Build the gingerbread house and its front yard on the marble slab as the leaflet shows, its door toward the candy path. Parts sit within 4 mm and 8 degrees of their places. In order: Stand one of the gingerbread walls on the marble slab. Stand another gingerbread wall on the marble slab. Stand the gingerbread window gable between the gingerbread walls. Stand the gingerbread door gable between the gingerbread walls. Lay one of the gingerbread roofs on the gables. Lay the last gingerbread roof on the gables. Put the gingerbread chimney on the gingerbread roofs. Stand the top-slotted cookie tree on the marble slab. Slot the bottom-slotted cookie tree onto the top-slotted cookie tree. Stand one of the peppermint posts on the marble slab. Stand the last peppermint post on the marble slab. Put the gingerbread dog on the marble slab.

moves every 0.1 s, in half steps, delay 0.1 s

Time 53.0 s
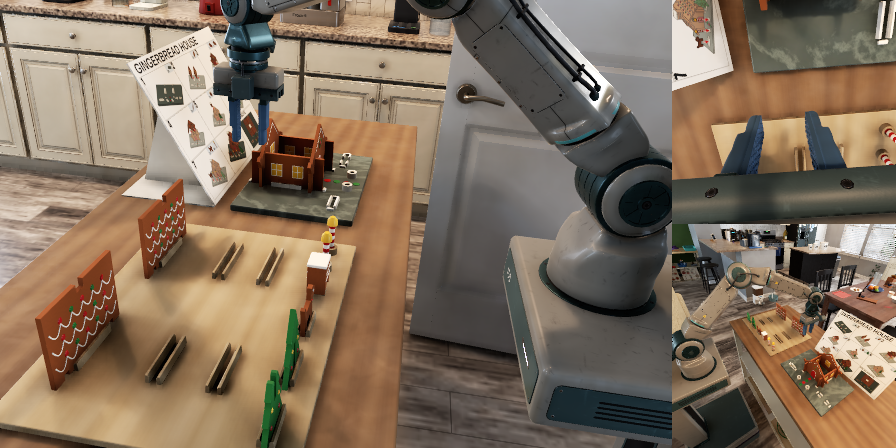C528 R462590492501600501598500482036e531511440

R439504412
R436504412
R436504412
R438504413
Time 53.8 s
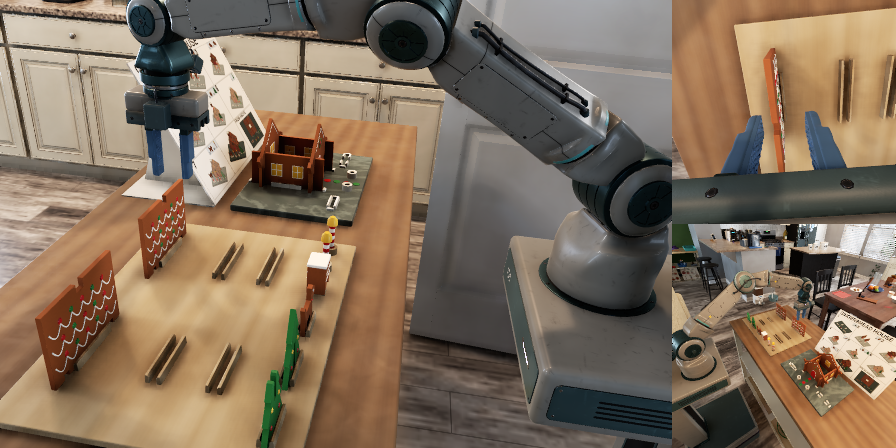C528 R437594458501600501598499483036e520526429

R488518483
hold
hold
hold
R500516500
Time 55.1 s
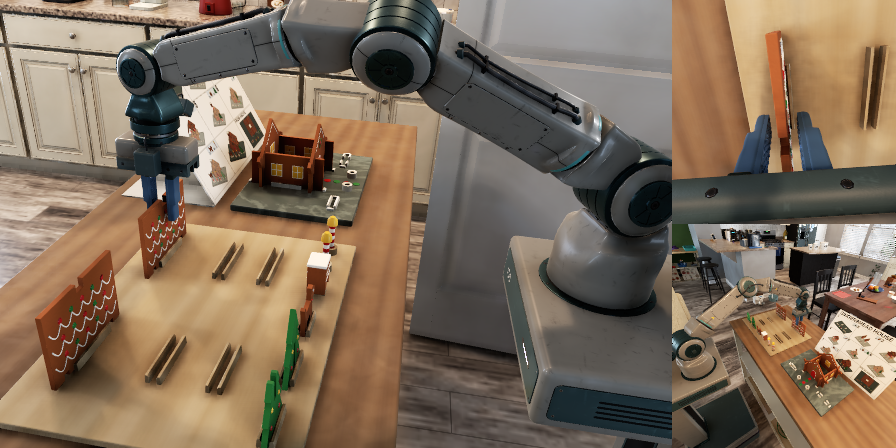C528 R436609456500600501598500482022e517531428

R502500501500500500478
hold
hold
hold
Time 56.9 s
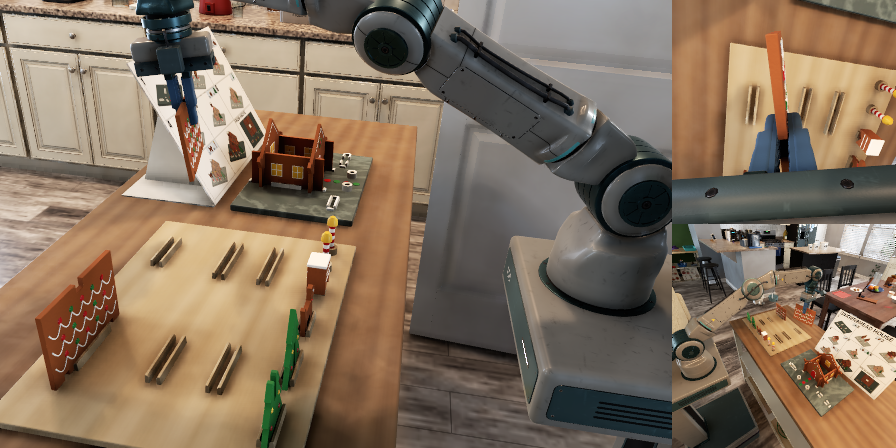C528 R447574475518598503597482515007e519529444

R542500577504466481500
R541500578504466481500
R540498577507464480500
R541498576509464482500
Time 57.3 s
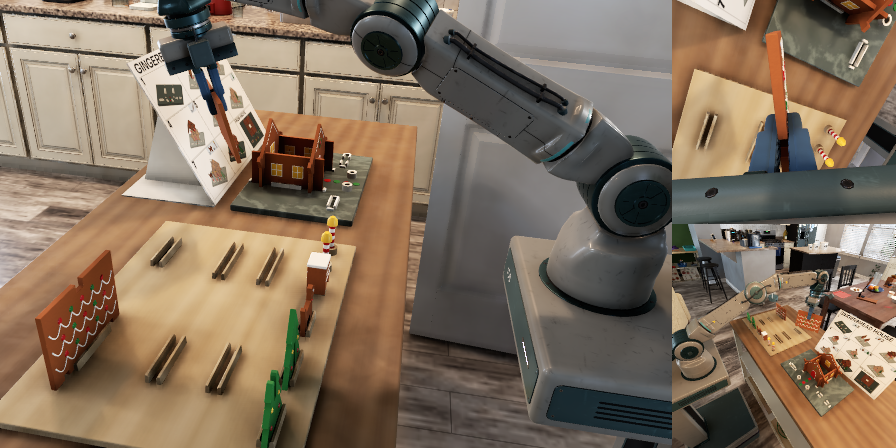C528 R455574491529595512587468537007e519531450

R541496576510466483500e505490494
R540496577512466484500e504486491
R535498576512466484500
R536498575514464485500
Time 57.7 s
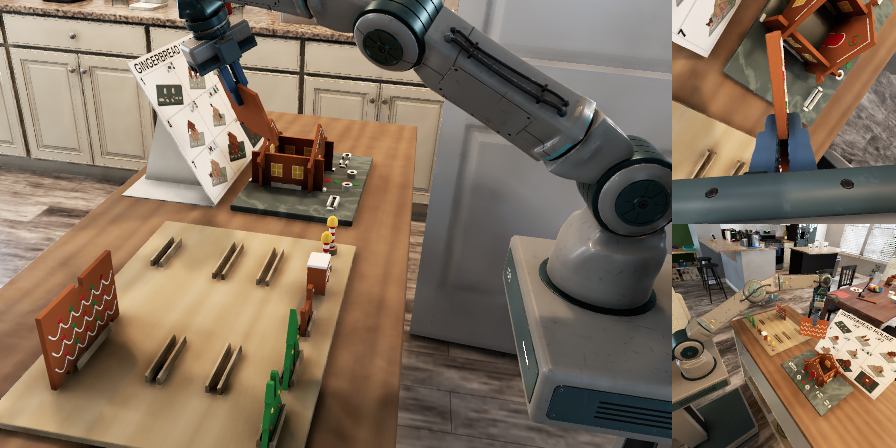C528 R463574507535590526572456554007e520528449

R536496575515464486500
R536496575515464486500
R534496578517466488500
R534496581517466488500
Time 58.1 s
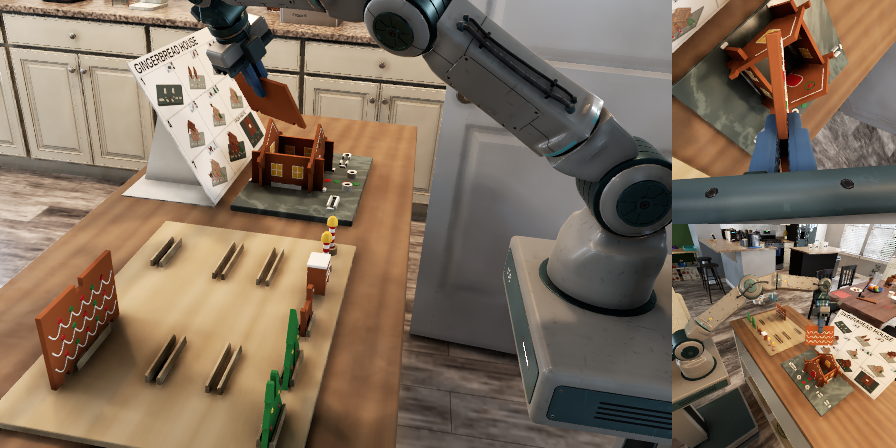C528 R471573522535583544552444564007e523522447

R536496579517464490500
R536496582517464490500
R536498585519466492500
R535504586520466493500
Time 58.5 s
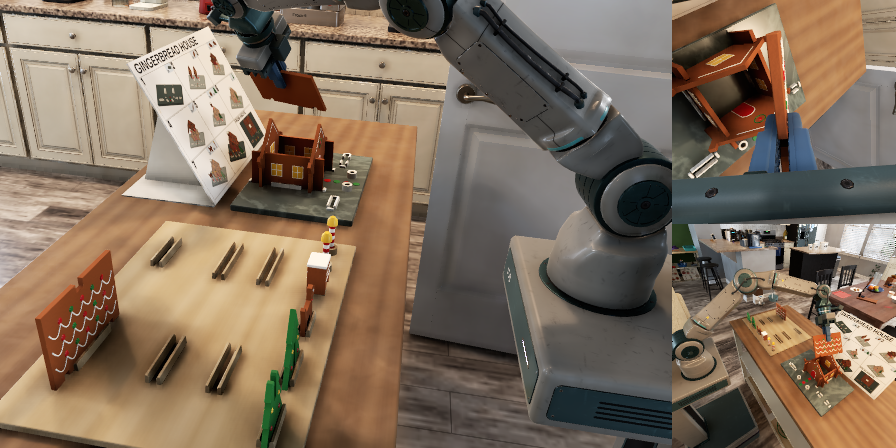C528 R479573539528574561531433567007e527516445

R535520584519464494500
R532542577518466496500
R520572550514476498500
R504592518508486499500
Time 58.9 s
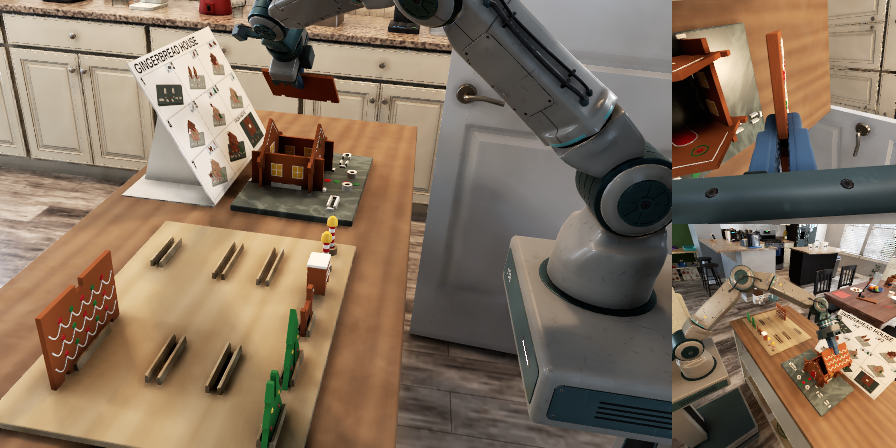C528 R486580554516565574513424564007e529514445

R496582489
R496558479502498501500
R499530482
R499512492
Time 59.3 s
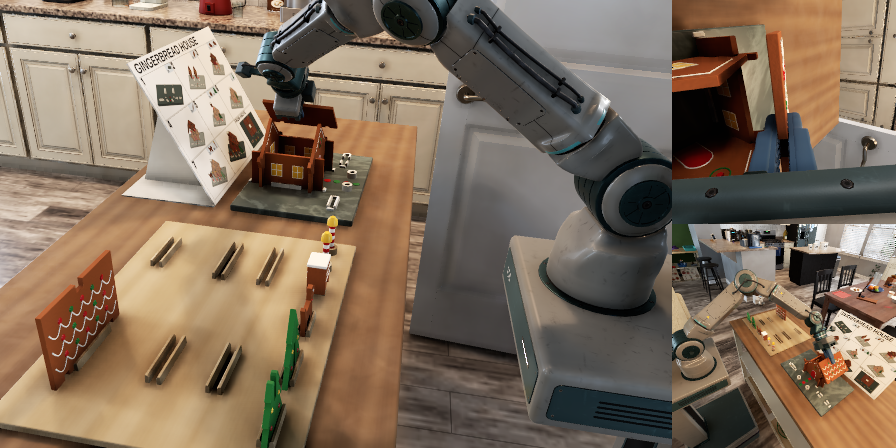C528 R485593552514564576511423563007e525519443

hold
hold
R499502494
R499506492
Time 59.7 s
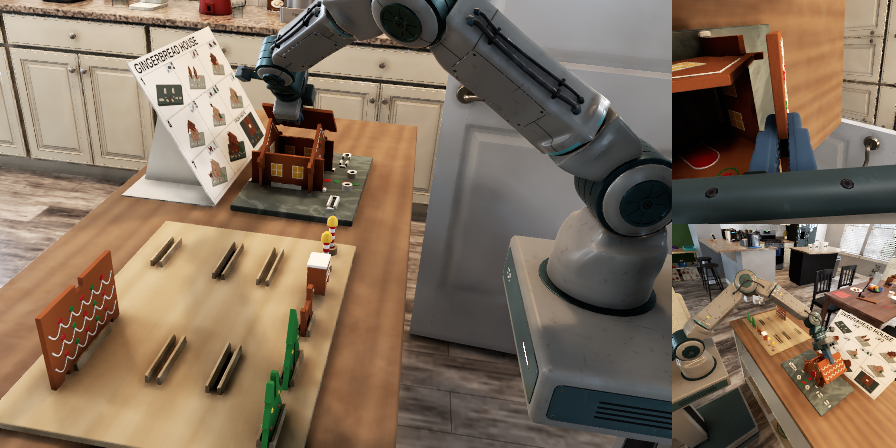C528 R485594551514564576512423563007e524520442

R497510490
R497512490
R498514489
R500514490
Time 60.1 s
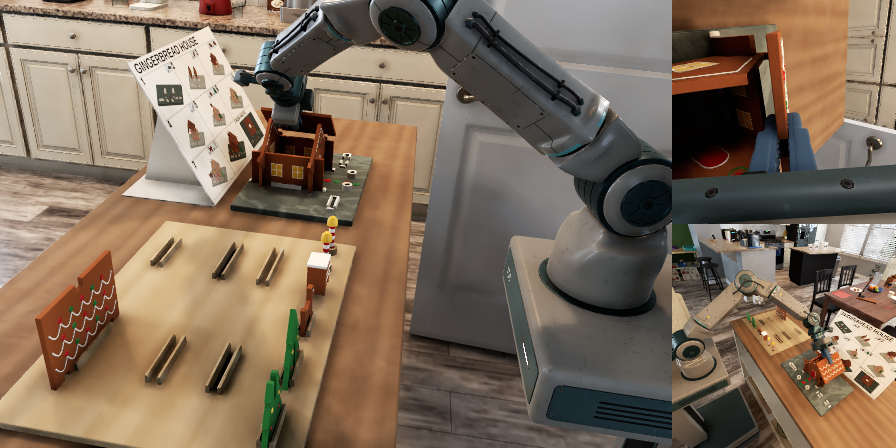C528 R484596549514564576512423563007e523521441

R500514493
R499516494496498499500
R498512496
hold
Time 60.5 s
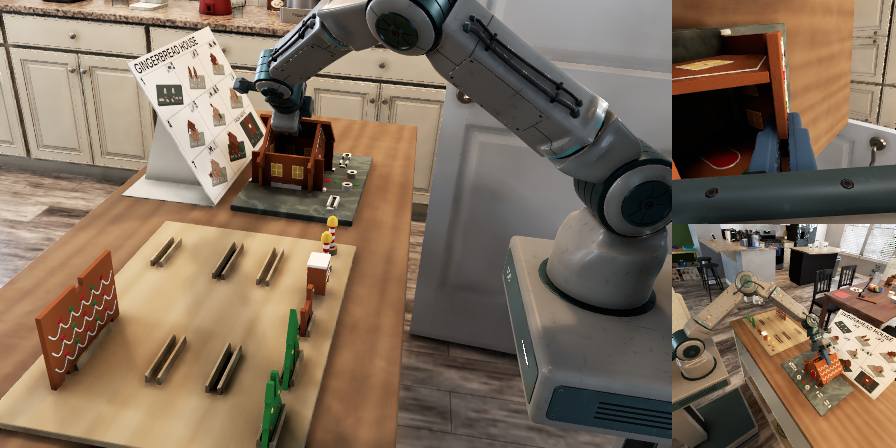C528 R484599548514564575511423563007e523522440

hold
hold
hold
R500500500500502500514
hold
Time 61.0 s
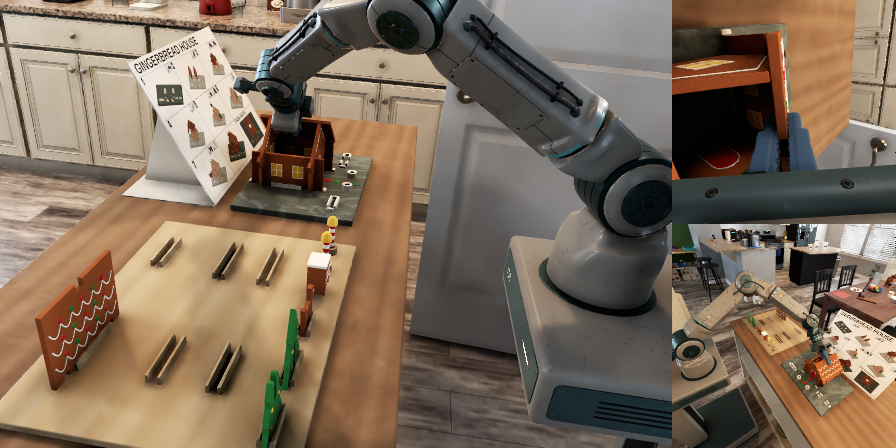C528 R484599548514564575511424564007e523521440

hold
hold
R500494493
R497484480
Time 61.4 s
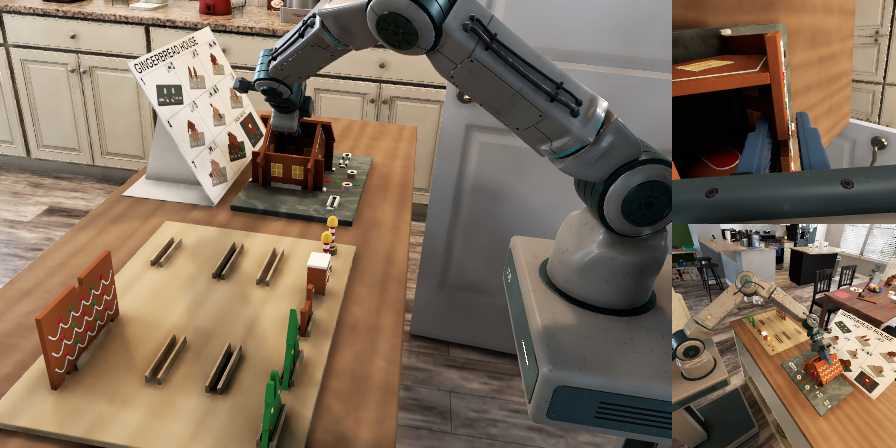C528 R484598548514564575512424563021e523521440

R495466464499498502500
R490448450499496502500
R480450437496488505500
R466472422491478508500
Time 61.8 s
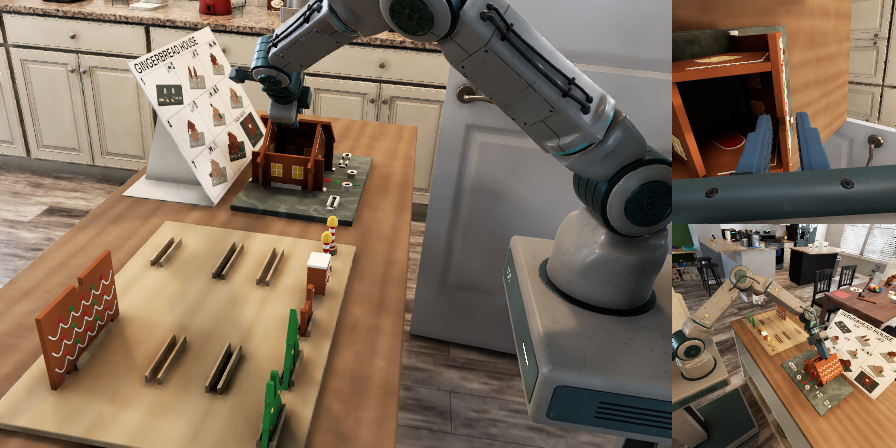C528 R481590539510566575510424565021e528514434

R456492412487468510516
R452500411484464511500
R454504415484464511500
R457506418483466510500
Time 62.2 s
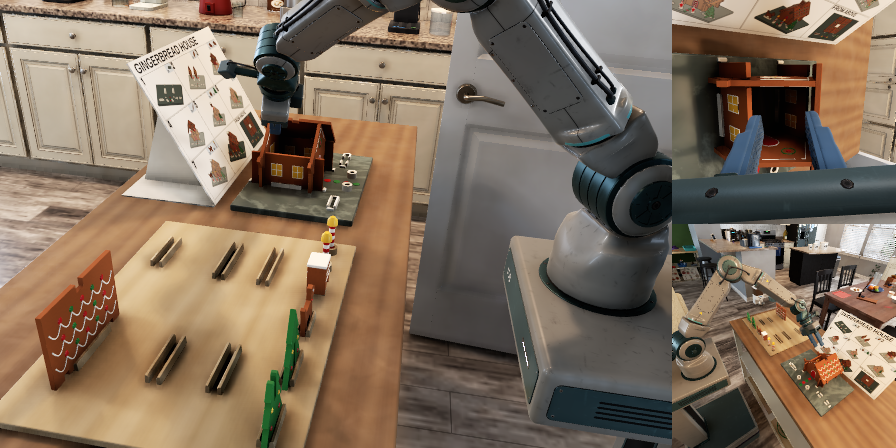C528 R472589521488572568500432573037e537504429

R458506419483464510500
R459504422481464508500
R462504424482464507500
R462504424481466506500
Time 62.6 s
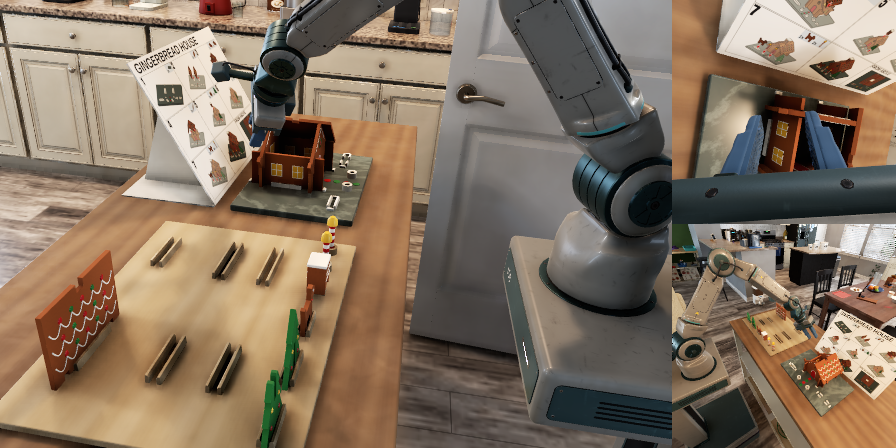C528 R465590507471578555486439578037e543499431

R463506422480464503500
R465504424480464503500
R466504425480464503500
R466502425482464501500
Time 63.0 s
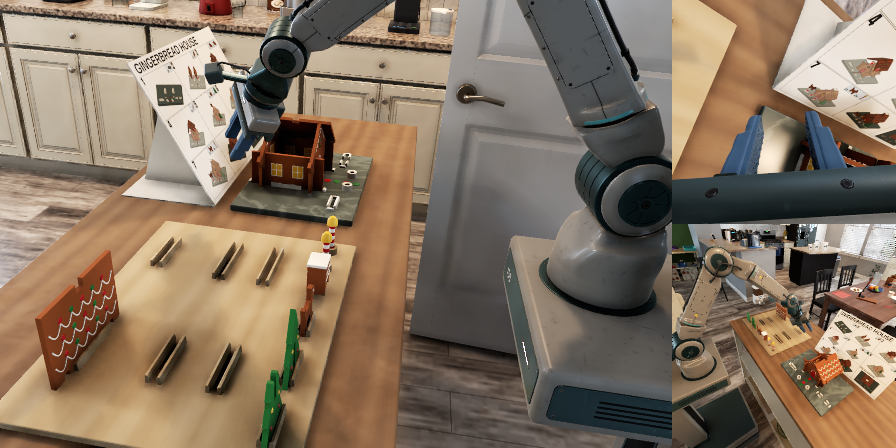C528 R456592489456584533466451580037e550494441

R466504425480464500500
R466504425480464497500
R469504424480464497500
R469504424481464496500
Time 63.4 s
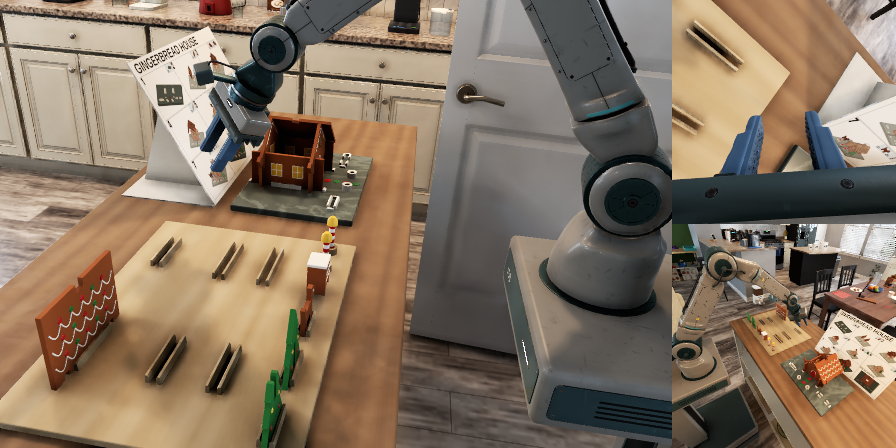C528 R449592474452587510446461575037e552496452

R472504424481466496500
R470504423480464493500
R470504423480464493500e470532533
R470504423482464491500
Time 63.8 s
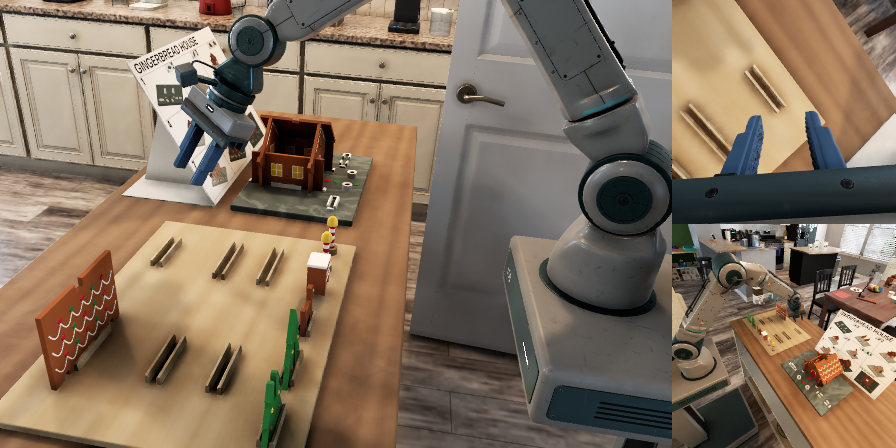C528 R443593458456589486427473563037e547501460

R472504421483464490500
R473504420483464490500
R471504418486466489500
R471502416486466489500
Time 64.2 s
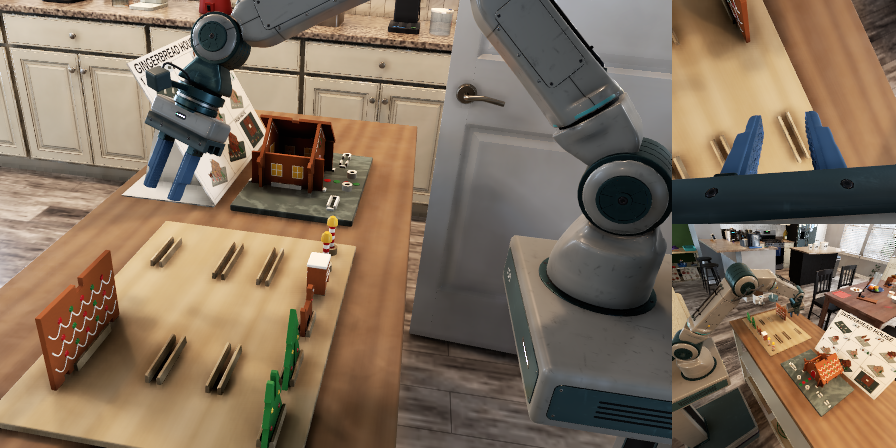C528 R437594442468589467412486545037e538510463

R470504413487464488500
R469506412486464485500
R472514421490470487500
R482524441492478491500
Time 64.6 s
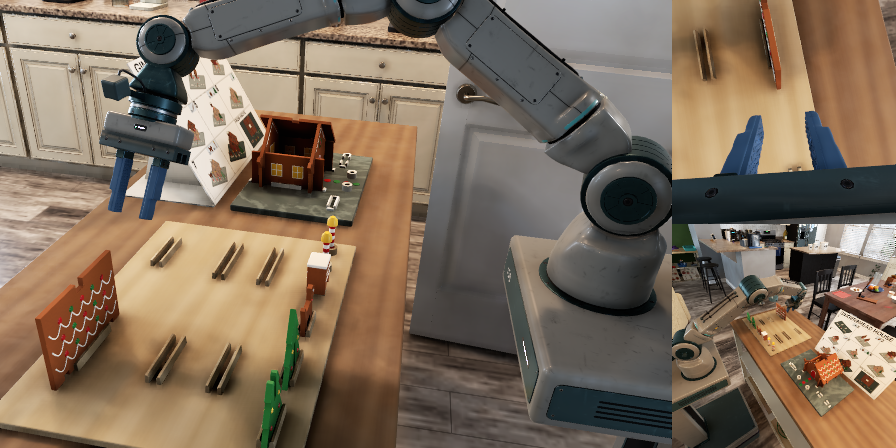C528 R431595425487587453403498523037e525525459

R491524468495486494500
R497514488
hold
hold
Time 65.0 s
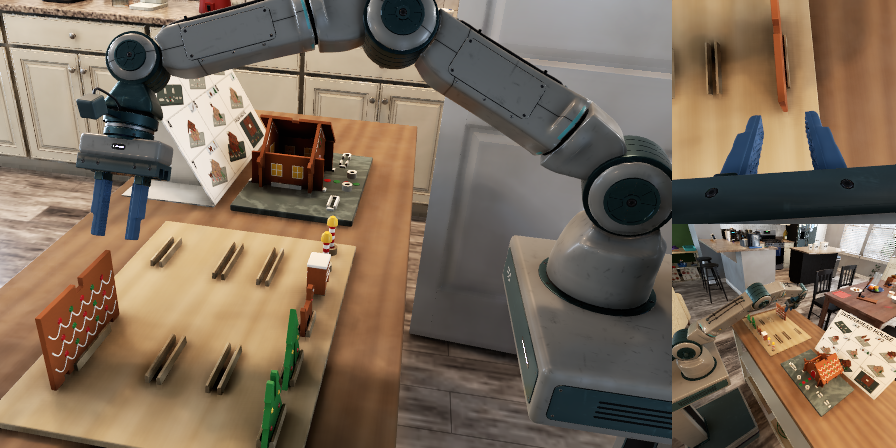C528 R430599420492587451401501517037e520531457

hold
hold
R499514492
R498530483
R496544475
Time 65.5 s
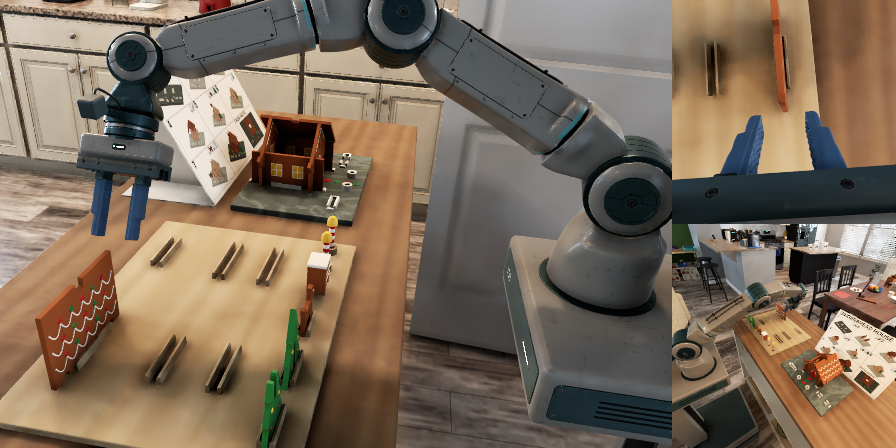C528 R430600420492587451402501517037e520532456

R496548475500500500486
R497542478
R497534480
R498518489
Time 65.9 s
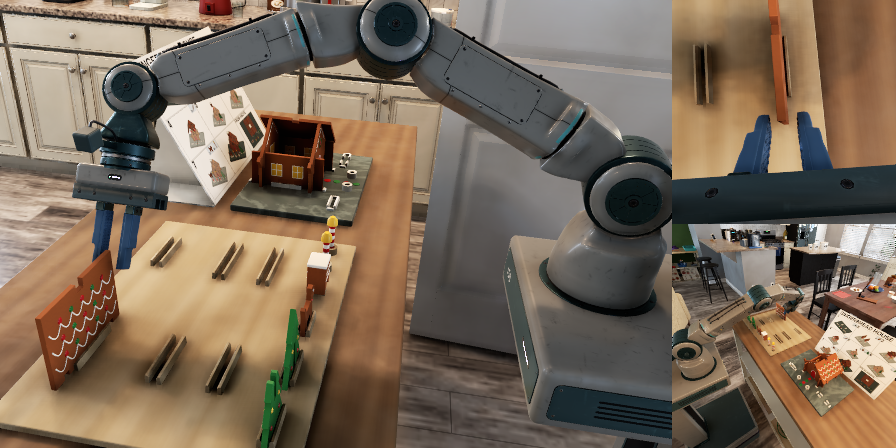C528 R429609415492587451402501517023e518535454

hold
hold
R500500500500500500477
hold
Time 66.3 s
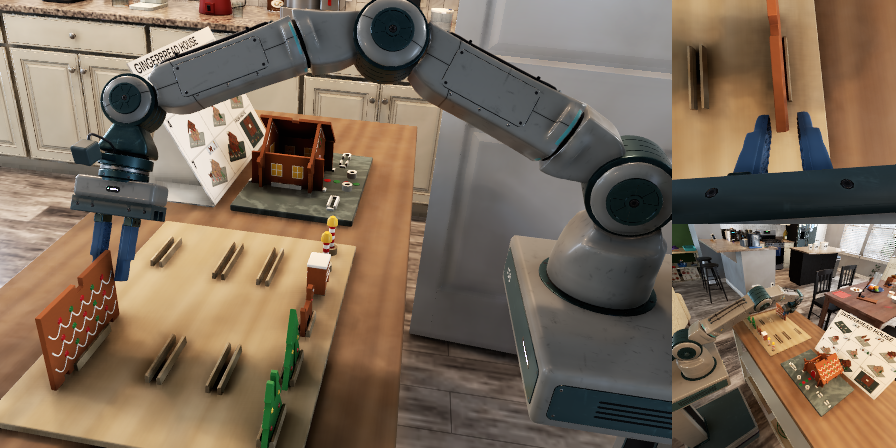C528 R429611414492587451402501517023e517536454

hold
hold
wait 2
R500482500
R502466504
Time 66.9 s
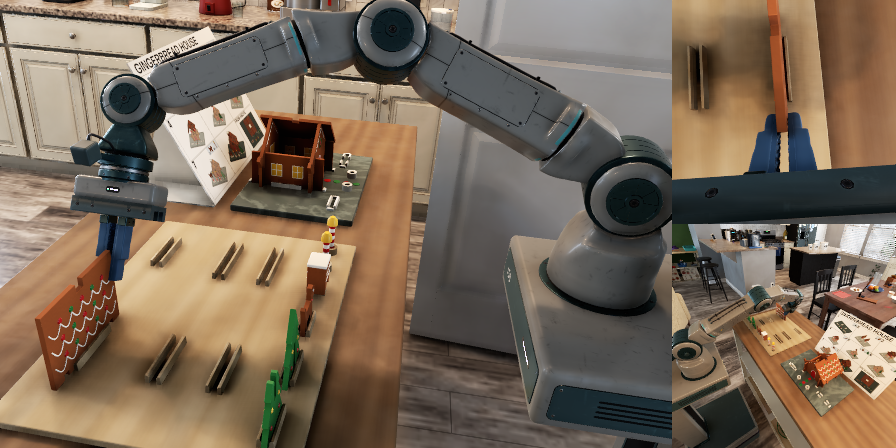C528 R429610414492587451401501517007e517535454

R513454520500508497500
R529458542498516493500
R542466567495524486500
R553478582495528484500
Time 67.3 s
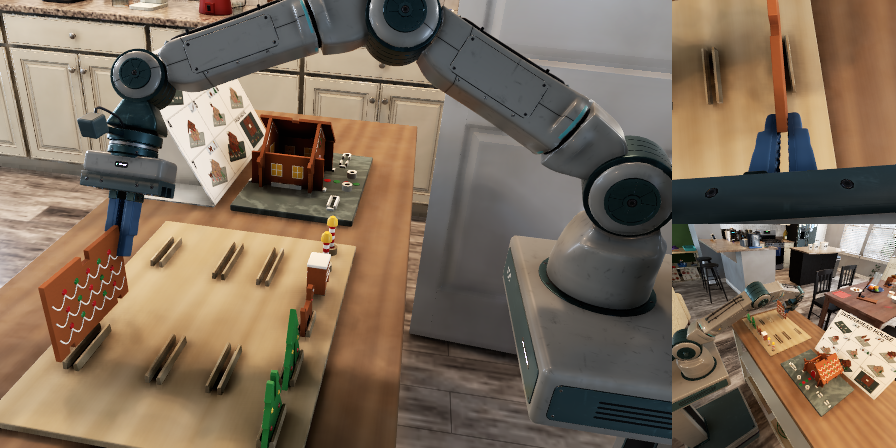C528 R434602421491587451404505527006e523527459

R556486589493532482500
R555488586493532482500
R553490582490532483500
R551492578490532483500
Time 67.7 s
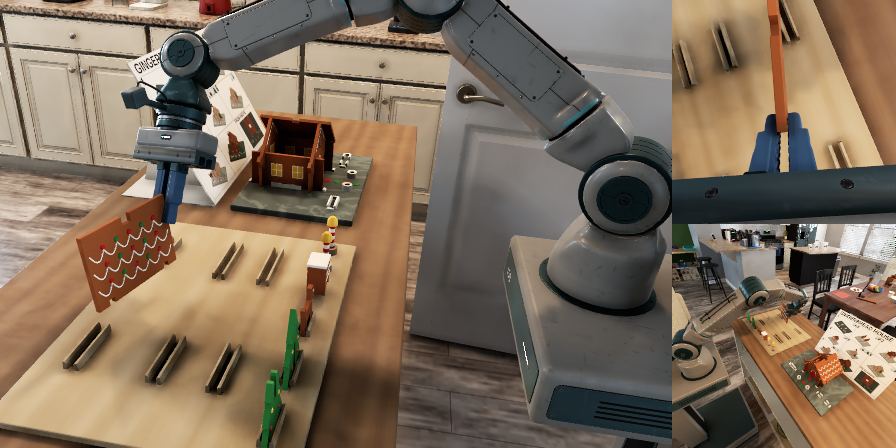C528 R443599437490585449412517545006e531520466

R550492577490532483500
R548490576489532484500
R546490575488532486500
R546488575488534486500
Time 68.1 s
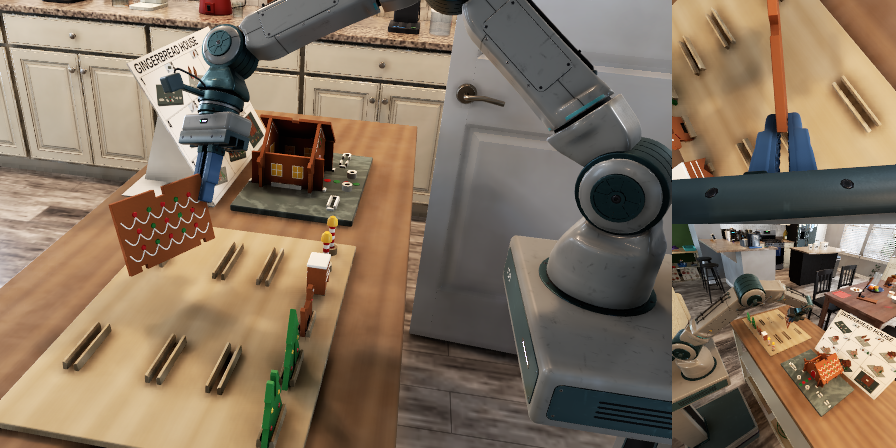C528 R455597454486582445429531564006e543513476

R546490572487534488500
R544490571485532486500
R546490572484532488500
R545490574484532491500
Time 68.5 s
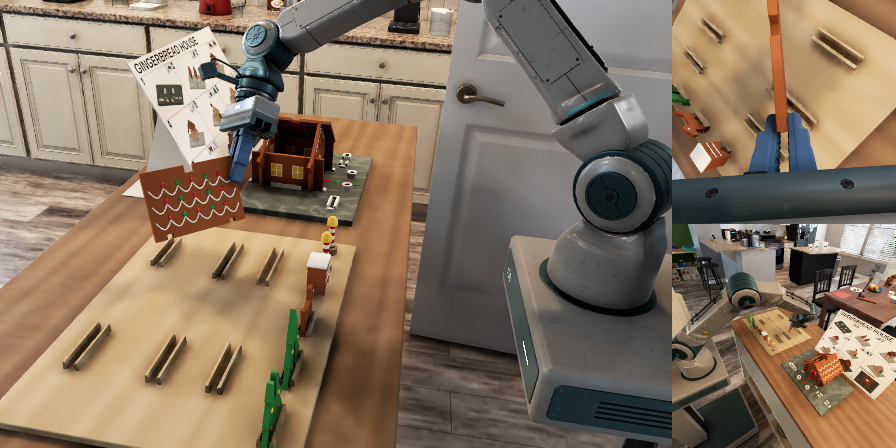C528 R464595468480578441449544574006e552510482

R545490574484534491500
R543490572484532491500
R543490572483532492500
R545490574482532494500
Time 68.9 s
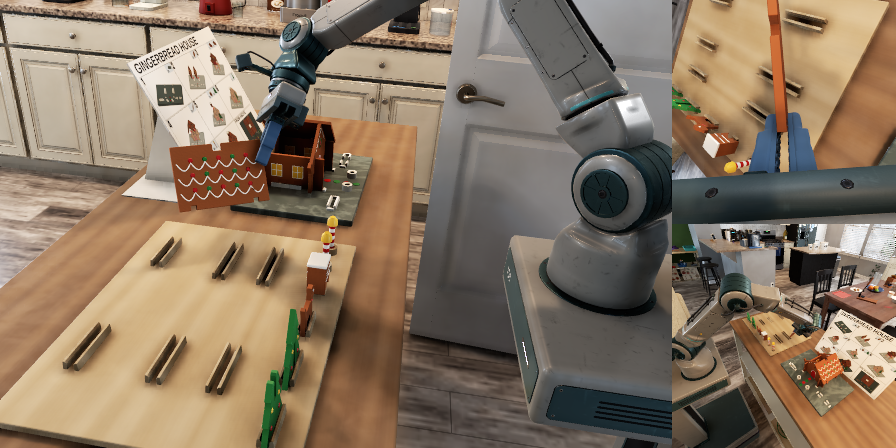C528 R472594481472574439468553578006e559508486

R545490576482532494500
R546490579481532496500
R546488579482534497500
R548488583481534498500
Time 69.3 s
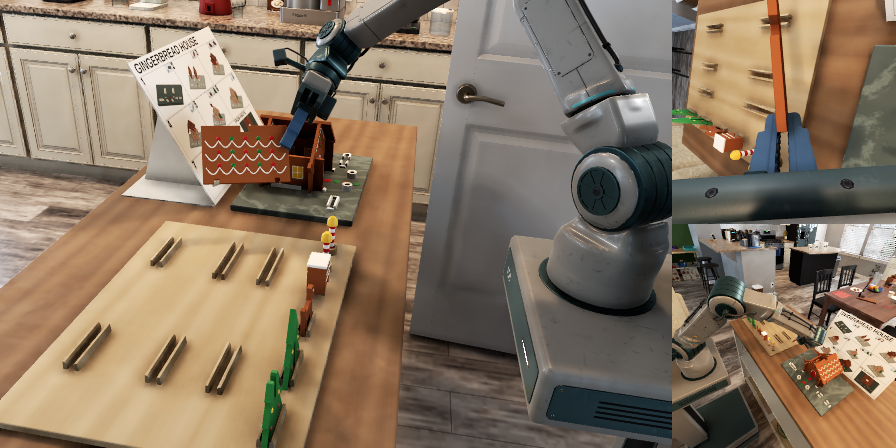C528 R483591499458566438491565575006e570507493

R550488587481534498500
R552490591482532501500
R550498587483530502500
R544508578486526502500
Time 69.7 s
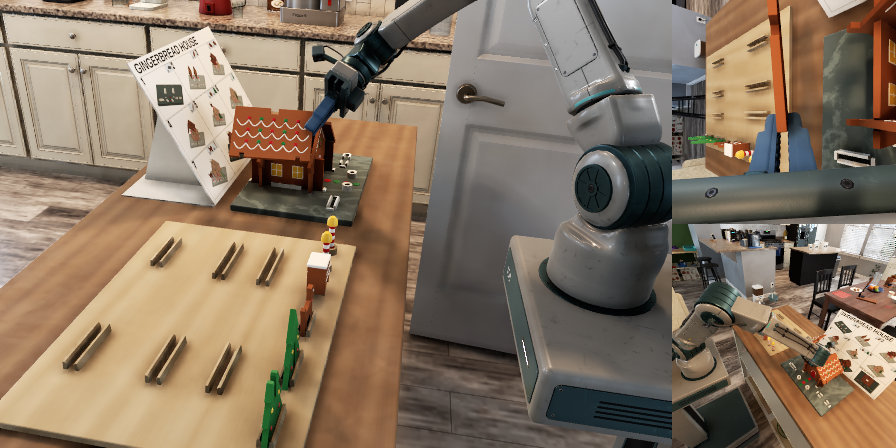C528 R492589515445559441505573568006e577508497

R528524559490518500500
R514532538
R502526517
hold
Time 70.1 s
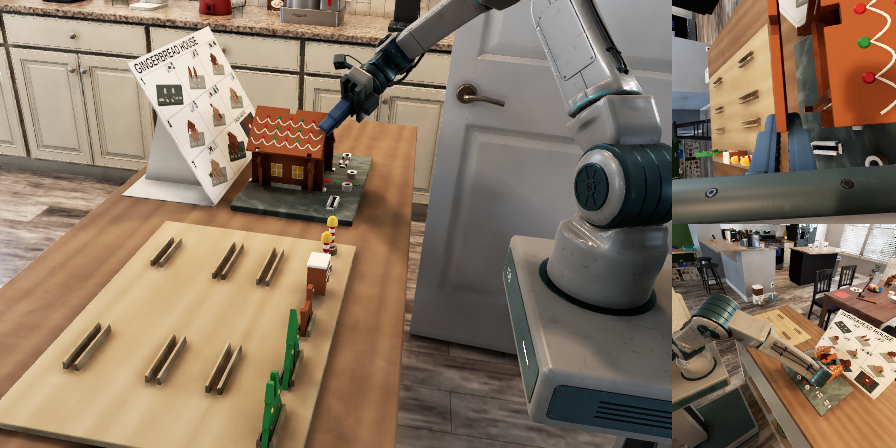C528 R497595526439556443512577563006e581513503

R500500500
hold
hold
R499502504
R500506507
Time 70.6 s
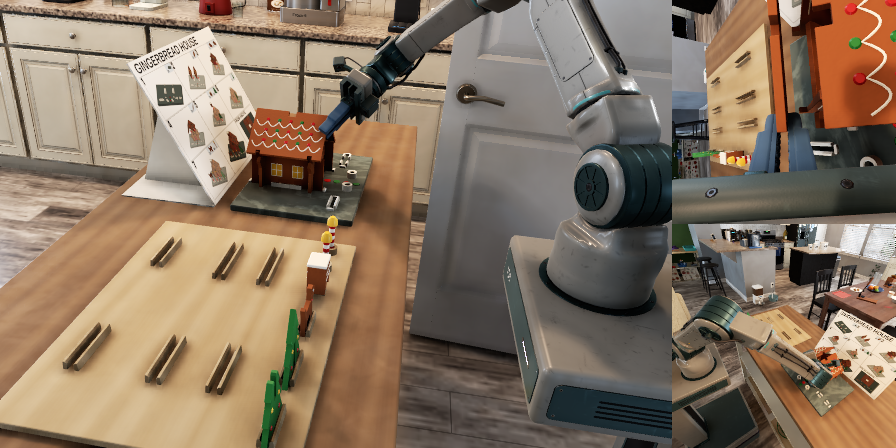C528 R497595526439556443512577563006e581513503

R500510510
R502512511
R503512510
R501514508
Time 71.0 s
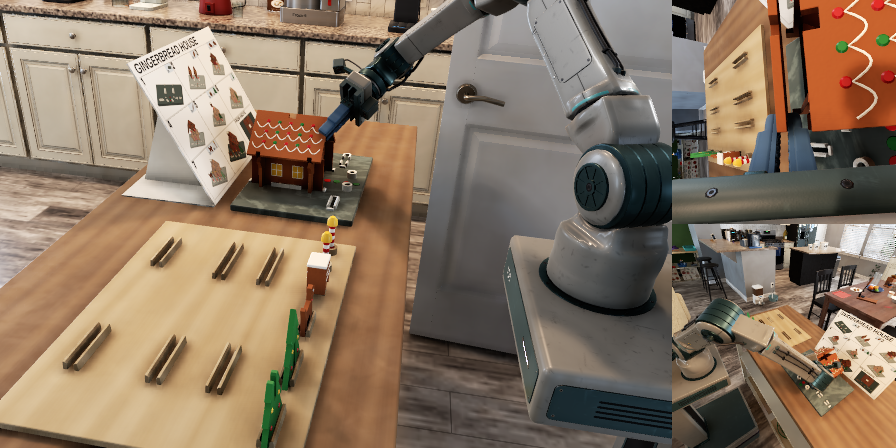C528 R497597528439556443512577563006e581515505

R501514506
R500514503
hold
R502502501
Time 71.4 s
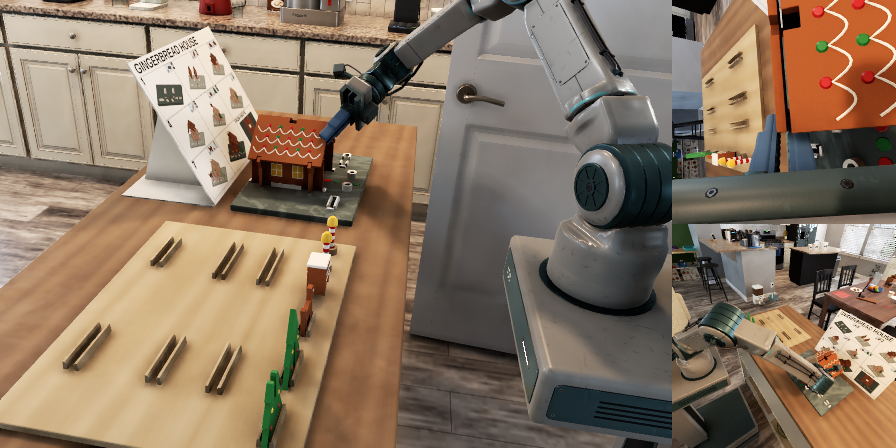C528 R498600529439556443512577563006e580518506

hold
hold
R500500500500500500514
hold
hold
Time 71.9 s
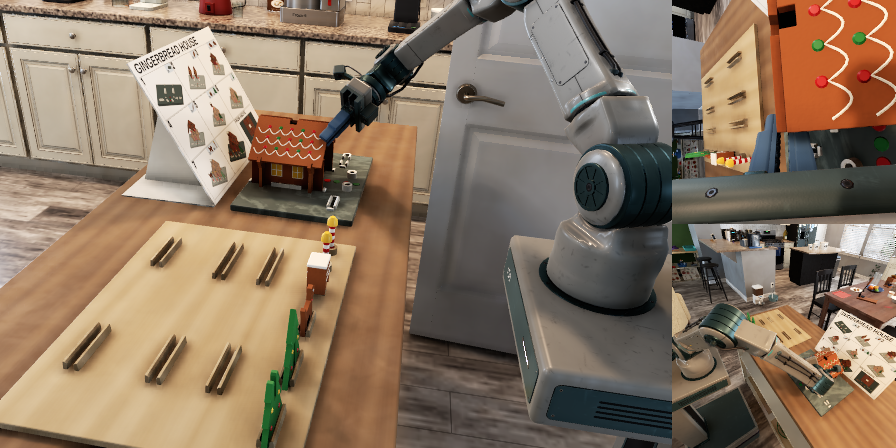C528 R498600529439556443512577563020e580518506

hold
R504494505
R515486514
R528472526
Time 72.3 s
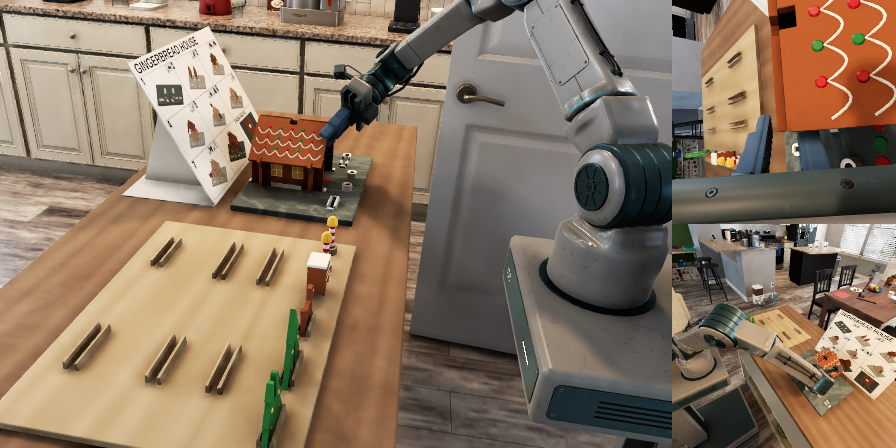C528 R498599530439556443512577563020e580518506

R541458536
R531442526501504498500
R507428500504510495500
R478436463510518490539
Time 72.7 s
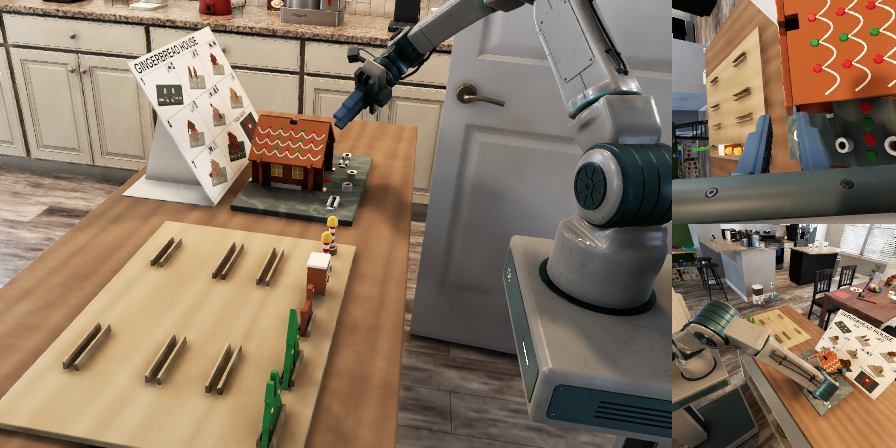C528 R504588535438557446515576563020e585512503

R456468435512524484500
R448498419513530482500
R450510417512532481500
R457510418512532481500
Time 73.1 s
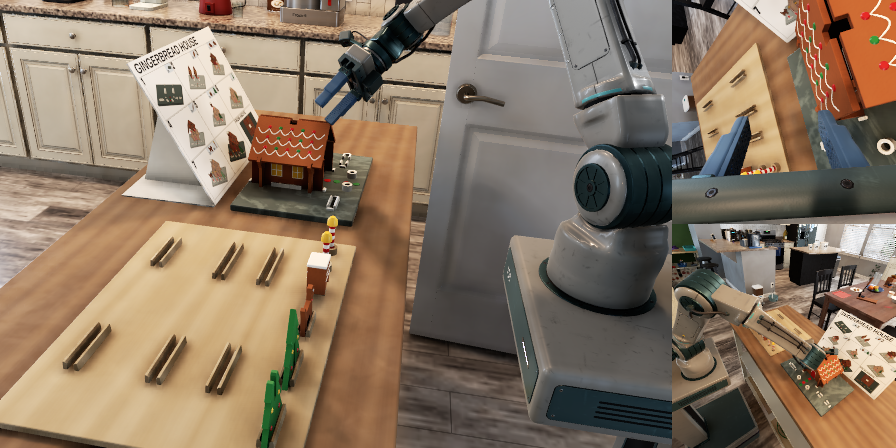C528 R495585520437568464536568564059e582498486

R463508420511530478500
R470508420510530477500
R474506421508532479500
R480504420507532478500
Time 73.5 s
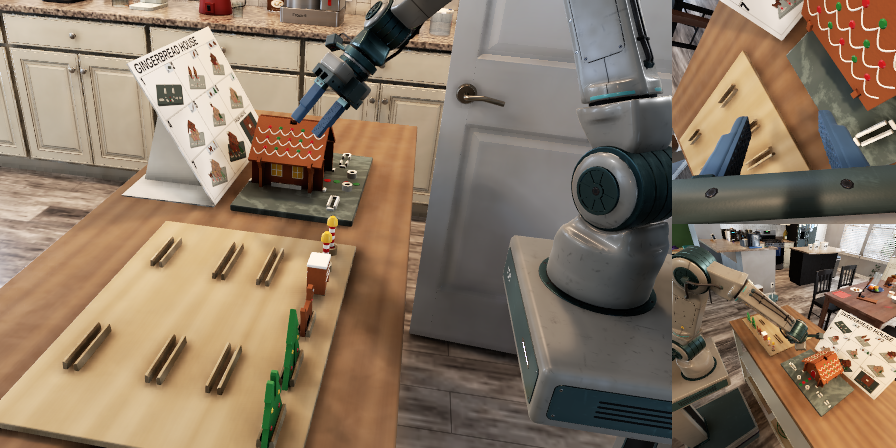C528 R488586506441578479556558559059e579491473

R486504419505530476500
R488502419505530476500
R494502418504532478500
R500502417502532477500
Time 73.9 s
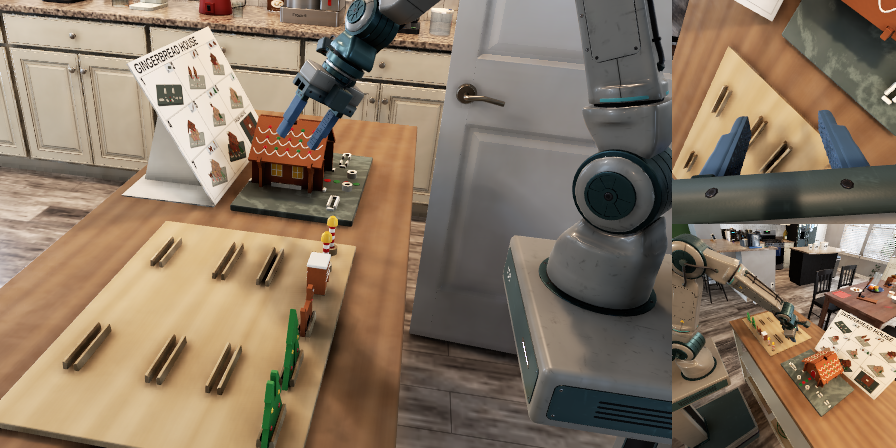C528 R485587487454588496578543545059e576485453

R504502415501532476500
R508502416498532476500
R512502414498532476500
R518500413495532476500
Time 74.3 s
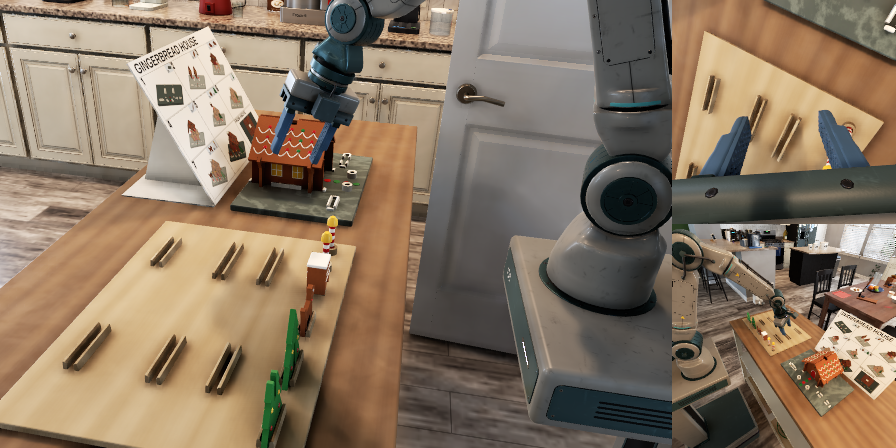C528 R487587470469595505592529526059e574483442

R520496410495532476500
R526496409492532477500
R531494406492532477500
R535506406491532478500
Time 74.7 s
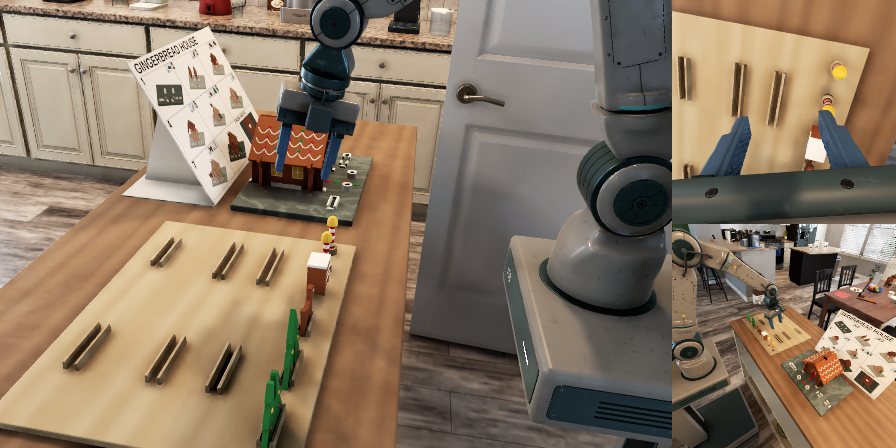C528 R491587452486599506599514503059e574483436

R537528408491530478500
R533558422490526480500
R520582447492518487500
R510588473495512494500
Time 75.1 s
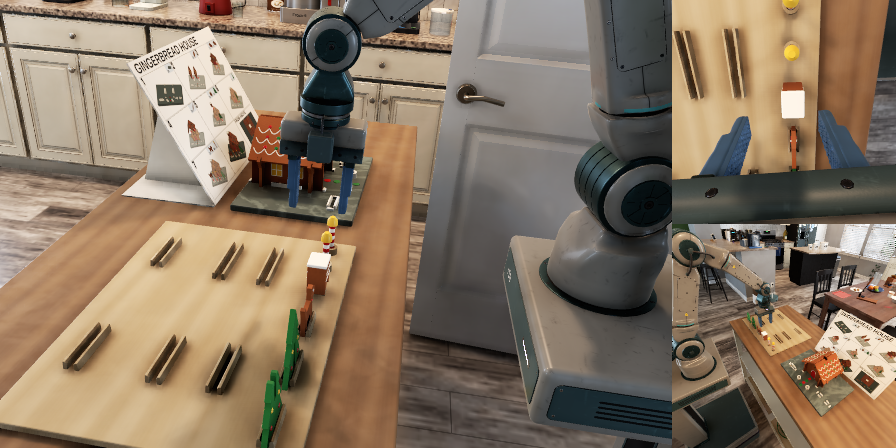C528 R497597436499600501599501485059e568485433

R506574489
R502548497
hold
R500504500
